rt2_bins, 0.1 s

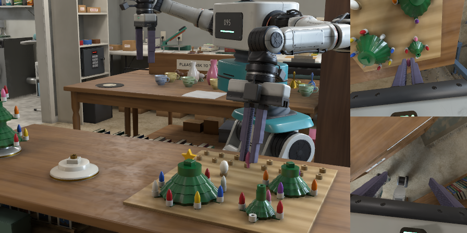R 404 -176 1032, 0 0 -100, 0 -100 0, 128. L 446 653 892, 21 14 -97, -58 81 -1, 12. Base. Camera 955 1465 1203, -37 -90 -23, -92 38 0

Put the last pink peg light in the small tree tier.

0 128 128 128 128 128 128 0 131 141 116 128 128 128 239 128 128 128
